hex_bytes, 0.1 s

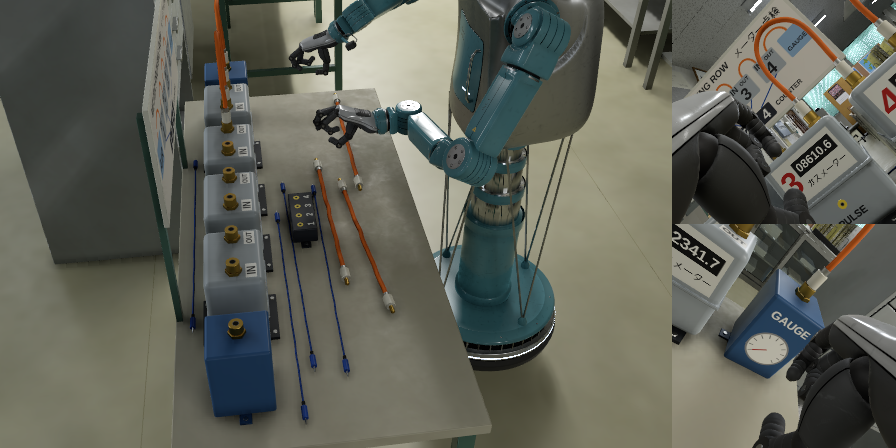R -87 1041 1955, -19 98 -1, -97 -18 14, 22, tips 17 21 106, 17 73 107, 6 44 74. L -43 1042 1624, -76 64 -12, 63 77 8, 21, tips 17 -22 107, 16 -73 108, 6 -43 74. Base. Camera 1204, 0 63 78, 100 1 0

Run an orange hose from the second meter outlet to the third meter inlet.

7637B28318237517A8C558008008008008008008008008007FC86C7D8784781893C6A800800800800800800800800800800800800
